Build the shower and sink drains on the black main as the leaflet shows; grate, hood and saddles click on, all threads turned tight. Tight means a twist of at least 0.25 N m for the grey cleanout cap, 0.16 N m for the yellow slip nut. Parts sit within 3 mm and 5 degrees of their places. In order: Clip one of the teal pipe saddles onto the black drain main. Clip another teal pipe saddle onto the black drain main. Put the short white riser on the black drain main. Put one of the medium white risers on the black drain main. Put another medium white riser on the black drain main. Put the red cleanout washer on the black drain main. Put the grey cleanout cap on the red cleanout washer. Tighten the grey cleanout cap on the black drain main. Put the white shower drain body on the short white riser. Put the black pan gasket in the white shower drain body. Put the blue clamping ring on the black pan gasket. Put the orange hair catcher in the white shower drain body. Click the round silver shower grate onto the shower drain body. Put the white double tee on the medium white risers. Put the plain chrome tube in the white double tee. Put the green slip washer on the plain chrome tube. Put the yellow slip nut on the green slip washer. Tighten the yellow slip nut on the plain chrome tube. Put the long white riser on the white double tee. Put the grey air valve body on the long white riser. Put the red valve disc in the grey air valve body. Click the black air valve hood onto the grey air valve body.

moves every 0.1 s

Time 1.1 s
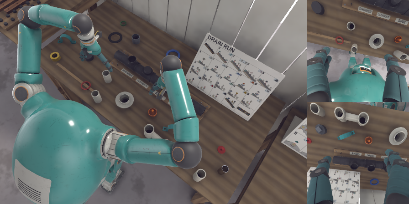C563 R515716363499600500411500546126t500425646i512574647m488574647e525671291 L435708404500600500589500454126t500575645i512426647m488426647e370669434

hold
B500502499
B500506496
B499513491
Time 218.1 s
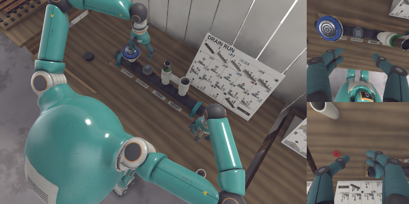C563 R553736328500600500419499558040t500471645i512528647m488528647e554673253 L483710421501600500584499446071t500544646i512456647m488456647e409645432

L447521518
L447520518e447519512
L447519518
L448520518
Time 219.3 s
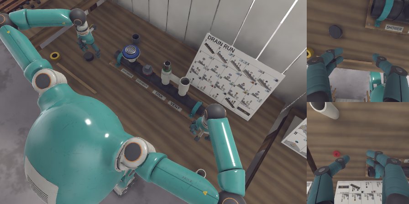C563 R553736328500600500419500558040t500471645i512528647m488528647e554673253 L413736444500600500584500446071t500544646i512456647m488456647e341673424

L447520517
L448520517
L447520517
L447520517e480515472
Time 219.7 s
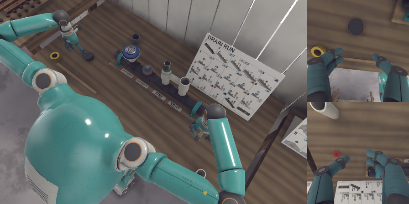C563 R553736328500600500419500558040t500471645i512528647m488528647e554673253 L390745451501600500584499446071t500544646i512456647m488456647e328680410

L447520517
L447520518
L448520517
L449519517
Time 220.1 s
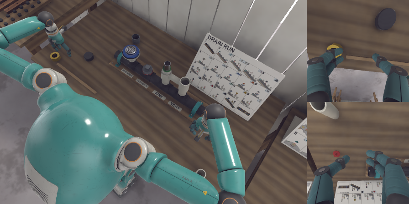C563 R553736328500600500419500558040t500471645i512528647m488528647e554672253 L367754459500600500584499446071t500544646i512456647m488456647e323684400

L451518516
L460515513e499494496
L472511509e501490499
L486505505e502492502
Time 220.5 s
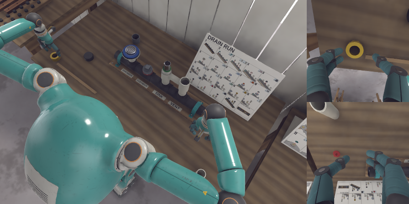C563 R553736328500600500419500558040t500471645i512528647m488528647e554673253 L350761464500600500584500446071t500544646i512456647m488456647e322681399

L496501502
hold
hold
L502510500
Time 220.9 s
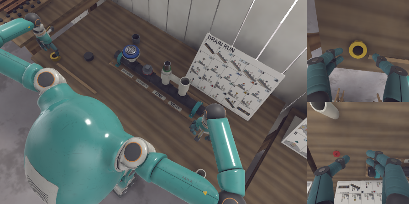C563 R553736328500600500419500558040t500471645i512528647m488528647e554673253 L349761465500600500584500446071t500544646i512456647m488456647e322680399

L502521500t500493500i500506500m500505500e505493509
L501525500t500499500i500502500m500502500e507492512
L500523500t500490498i500508499m500508499e506494510
L500514500t500502500i500499500m500499500e504497507
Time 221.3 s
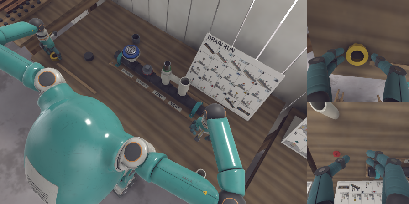C563 R553737328500600500419500558040t500471645i512528647m488528647e554673253 L349770465500600500584500446063t500540645i512460646m488460647e325678403

Lt500503500
hold
hold
Lt500496500i500504500m500504500
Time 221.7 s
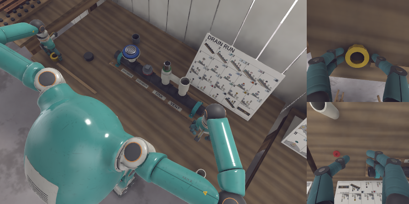C563 R553736328500600500419500558040t500471645i512528647m488528647e554673253 L349772465500600500584500446067t500542645i512459647m488458647e325677404

Lt500488500i500512500m500512500
Lt500488500i500512500m500512500
Lt500493500i500507500m500507500
Lt500493499i500504499m500505499
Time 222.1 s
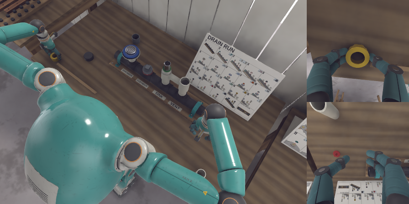C563 R553736328500600500419500558040t500471645i512528647m488528647e554673253 L349771465500600500584500446050t500534646i512468647m488466647e325678404

Lt500483495i500511497m500513497
Lt500473491i500519495m500521494
Lt500474491
Lt500472490i500521494m500523493
Lt500473491
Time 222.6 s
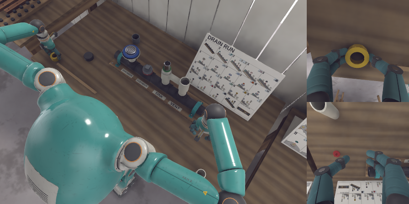C563 R553736328500600500419500558040t500471645i512528647m488528647e554673253 L349771465500600500584500446046t500531645i512469646m488467647e325678404

hold
hold
L500489500500498500500
L503476499500495500500
L514466495500488500500
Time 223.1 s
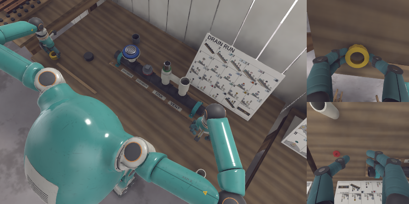C563 R553736328500600500419500558040t500471645i512528647m488528647e554673253 L349768465500600500585500447046t500531645i512469646m488467646e324677402

L528462492500481500500e497498492
L541468489500477500500e500499499
L550475486499476500500e504498508
L554480485499475500500e508497515
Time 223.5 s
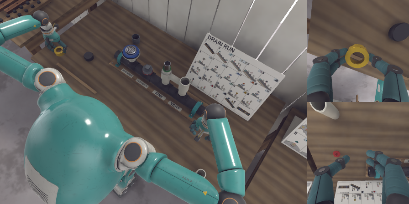C563 R553736328500600500419500558040t500471645i512528647m488528647e554673253 L366753460500600500598500478046t500531645i512469646m488467646e324676401

L555481485500475500500e510497518
L554481485500475499500e514496522
L554480485499475499500e515498525
L554480485499475499500
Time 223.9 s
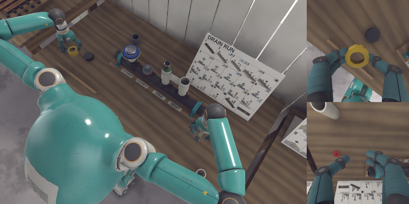C563 R553736328500600500419500558040t500471645i512528647m488528647e554673253 L389744453500600500599500515046t500531645i512469646m488467646e330675410

L554480485500475500500
L554481485500475500500
L554481485499475499500
L555480485499475499500
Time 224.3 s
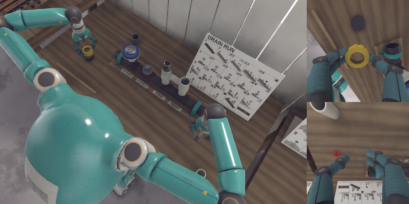C563 R553736328500600500419500558040t500471645i512528647m488528647e554673253 L413736447500600500587500549046t500531645i512469646m488467646e342672424

L555480485500475500500
L555480484500475500500
L554480484500474499500e549486523
L553480485500475499500e550484518
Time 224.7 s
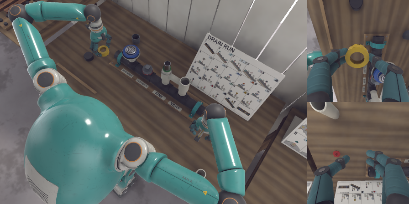C563 R553736328500600500419500558040t500471645i512528647m488528647e554673253 L437727440500600500563500578046t500531645i512469646m488467646e362667437

L553480485500475500500e553486515
L554480485499475500500e554487511
L555479485499475499500e555484505
L554480484500475499500e554484500
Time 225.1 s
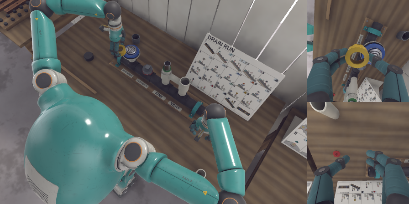C563 R553736328500600500419500558040t500471645i512528647m488528647e554673253 L460718433500600500530500595046t500531645i512469646m488467646e386661441

L553481484500475500500e554485496
L553481485500476500500e554485491
L554480485500476499500
L554480484500475499500
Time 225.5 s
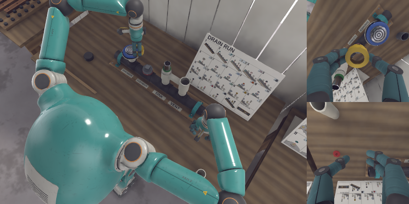C563 R553737328500600500419500558040t500471645i512528647m488528647e554673253 L484710427499600500494500600046t500531645i512469646m488467646e410654437

L553480484500475499500
L554480485500476500500
L554482485500476500500
L554486484500476499500
